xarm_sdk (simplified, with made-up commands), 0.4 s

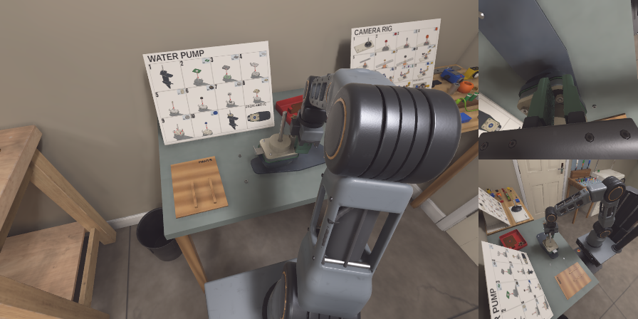R 440 -156 97, 2 3 -100, -96 29 -1, 15. Base. Head -14 49. Camera 15 146 590, 64 -16 -75, -25 -97 0
arm.set_servo_cartesian([440.0, -156.2, 96.6, -179.3, 2.0, -106.7])
arm.set_gripper_position(133)
base.move(0.0, 0.0, 0.0)
head.move(-14.3, 48.6)

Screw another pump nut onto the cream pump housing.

arm.set_servo_cartesian([449.1, -154.5, 96.4, -178.2, 1.3, -76.4])
arm.set_gripper_position(0)
base.move(0.1, 0.0, 0.0)
